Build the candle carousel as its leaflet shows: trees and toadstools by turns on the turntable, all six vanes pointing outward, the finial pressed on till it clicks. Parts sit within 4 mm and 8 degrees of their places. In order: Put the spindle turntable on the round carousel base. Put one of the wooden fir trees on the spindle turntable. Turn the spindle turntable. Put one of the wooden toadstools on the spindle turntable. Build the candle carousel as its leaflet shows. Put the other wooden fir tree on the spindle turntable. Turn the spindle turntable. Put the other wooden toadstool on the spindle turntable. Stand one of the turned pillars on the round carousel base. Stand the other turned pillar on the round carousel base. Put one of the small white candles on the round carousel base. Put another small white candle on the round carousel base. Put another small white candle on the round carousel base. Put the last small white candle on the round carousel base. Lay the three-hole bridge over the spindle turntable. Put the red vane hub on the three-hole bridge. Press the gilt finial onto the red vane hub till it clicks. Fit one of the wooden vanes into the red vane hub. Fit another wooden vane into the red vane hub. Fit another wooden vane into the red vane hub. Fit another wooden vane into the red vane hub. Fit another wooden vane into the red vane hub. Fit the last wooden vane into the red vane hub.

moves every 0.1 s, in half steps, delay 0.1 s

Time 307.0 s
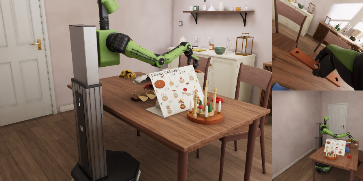C517 R613619773497600507586499551027t515526624i523569626m506568625r489543555e538591714

R500478500e498472498
Re496486499
hold
R500500500
hold
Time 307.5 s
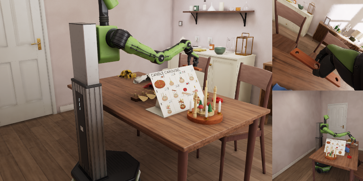C517 R613616773497600507586499551027t515526624i523569626m506568625r489543555e537585714

hold
B499500501
B496500506
Rt500513497i500493498 B490500514
B484500522
R496496501 B478499530
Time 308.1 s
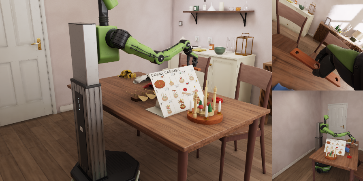C517 R611616776497600507585499553027t515526624i523569626m506568625r489543555e536585714

R496496501 B473499537
B468499543
B464498549
R498498500 B459498557
B455497561
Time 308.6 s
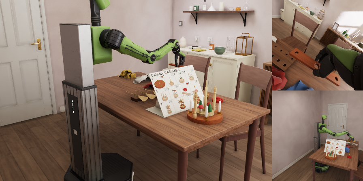C517 R585616790496600507577499564027t514526624i524569625m506568625r489543555e520585719

B451497566
B448497570
R500498498 B445496574
Rt502514497i499493498 B442496579
B440495581
